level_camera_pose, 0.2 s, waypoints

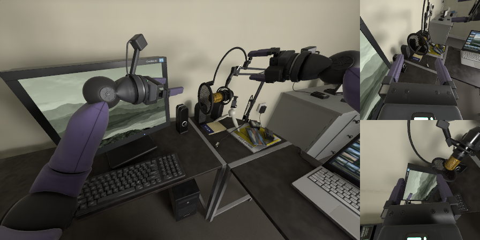R 232 77 412, -56 13 82, 42 90 14, 68. L -29 119 355, 69 15 71, 69 13 -71, 68. Camera 518, 0 57 82, 100 0 0
R558519353444513582542590514068 L493530339569515571569513429068

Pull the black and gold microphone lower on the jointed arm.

R558524353444513582542590514068 L493534339569515571569513429068
